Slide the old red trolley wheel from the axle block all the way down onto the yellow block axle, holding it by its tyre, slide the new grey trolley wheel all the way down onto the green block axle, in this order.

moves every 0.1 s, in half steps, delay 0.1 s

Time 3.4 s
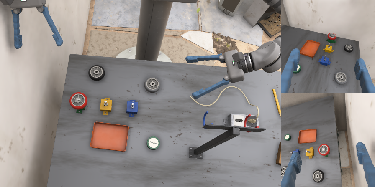C570 R428697363512576436401514498124e491604404 L555707344411545490491505599124e671700406

hold
R499504496
R500512490
R501530477501496502500
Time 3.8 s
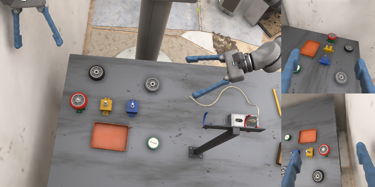C570 R428697363512576436401514498124e491604404 L555707344411545490491505599124e671700406

R503552466501494504497
R513576455502492506500
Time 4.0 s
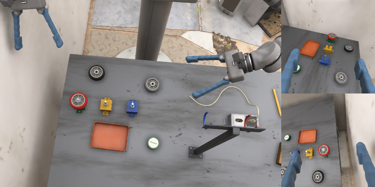C570 R428699361513576436401514497121e490605401 L555707344411545490491505599124e671700406

R527596450501490509495
R539610451501490509500
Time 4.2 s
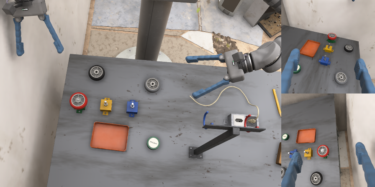C570 R429705357513576437401512494117e489609396 L555707344411545490491505599124e671700406

R546618454502488511495
R550620456501488509500
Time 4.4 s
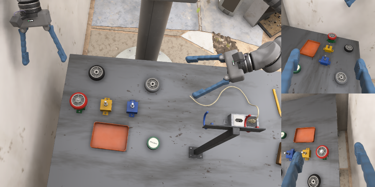C570 R432714353513577438401510491112e490614391 L555707344411545490491505599124e671700406

R552620459502488511495
R556620464501488509500
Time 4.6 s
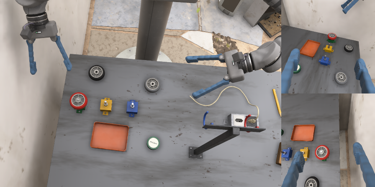C570 R436724350513578439401507488107e491620386 L555707344411545490491505599124e671700406

R559620469502488511495e532588444
R556614476501488509500e535586452
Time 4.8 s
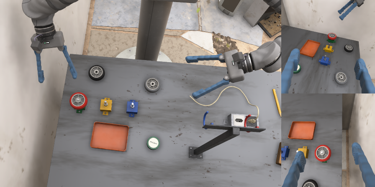C570 R440733347513578439401505485102e493627381 L555707344411545490491505599124e671700406

R554604483503490508500
R542582491502492506500
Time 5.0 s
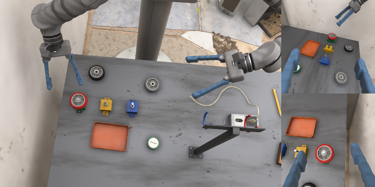C570 R445743345513579440402502481101e496634377 L555707344411545490491505599124e671700406

R530560494
R519536496499496503500
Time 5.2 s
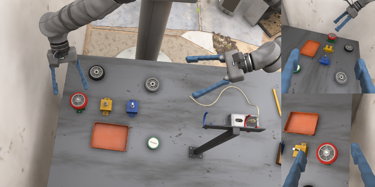C570 R448750344513580441402501479101e498638375 L555707344411545490491505599124e671700406

hold
hold
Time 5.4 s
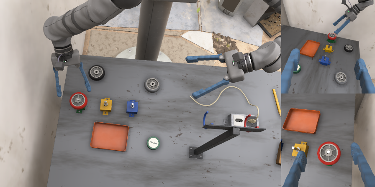C570 R450752343513580441402500478101e498640375 L555707344411545490491505599124e671700406

hold
hold
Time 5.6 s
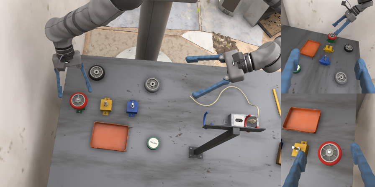C570 R450753343513580441403500478101e498640375 L555707344411545490491505599124e671700406

R501510497
R501524494
R501550487
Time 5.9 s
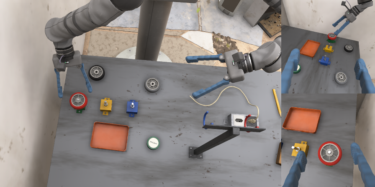C570 R450754343513580441403500478101e498641374 L555707344411545490491505599124e671700406

R502570482
R504578481
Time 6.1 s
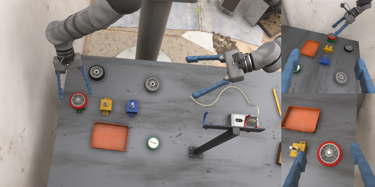C570 R450759342513580441403500477101e497645372 L555707344411545490491505599124e671700406

R505574482
R504558485
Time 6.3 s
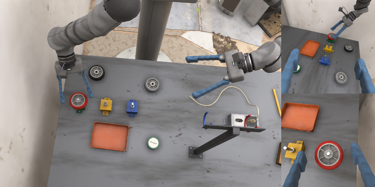C570 R450765340513580441403500478101e495650370 L555707344411545490491505599124e671700406

R503542491
R501524494
